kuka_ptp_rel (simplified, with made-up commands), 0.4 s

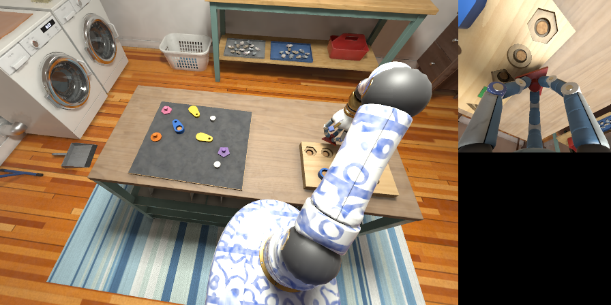R joints 22 47 -4 83 5 50 -40, 554 -224 97, 0 1 -100, 98 21 1, 15, tips 0 -15 147, 14 8 147, -13 8 146. Torso joints 543. Base. Camera 8 159 777, 52 6 -85, 12 -99 0

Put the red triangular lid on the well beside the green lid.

PTP_REL {A1 7.95, A2 5.00, A3 -3.35, A4 -10.07, A5 3.17, A6 5.52, A7 4.19}
GRIP(0.2)
